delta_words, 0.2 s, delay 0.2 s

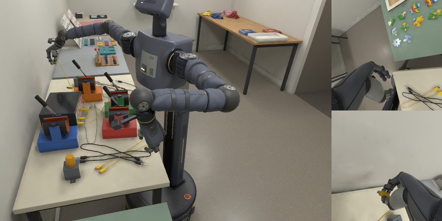R -772 649 1678, -4 99 -10, -92 0 39, 6, tips 15 35 124, 23 56 126, 6 58 125, -10 43 56, -22 41 51. L -56 578 720, -25 74 62, -62 -61 48, 28, tips 15 -25 124, 24 -69 126, 6 -68 125, -10 -40 66, -22 -39 60. Base. Camera 1711, 2 52 85, 100 -4 0

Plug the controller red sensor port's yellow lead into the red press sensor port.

R right 8 up 1 away 56 cw 1 close 6t504524490i497485494m500491495r500500500l500500500 L right 0t500500500i500500500r500500500l500500500 B500500500
